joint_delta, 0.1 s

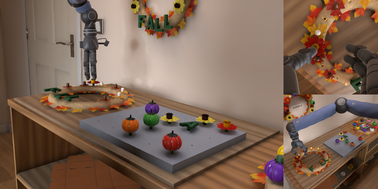R joints 99 -8 -129 48 -68 32 -63, 964 91 115, -2 -7 -100, -85 -52 5, 66, tips 0 -45 176, 15 44 178, -15 43 178. Torso joints 748. Camera -162 -802 372, 85 47 -24, 49 -87 3

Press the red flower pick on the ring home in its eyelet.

R494502500502503498501501t500500500i500500500m500500500
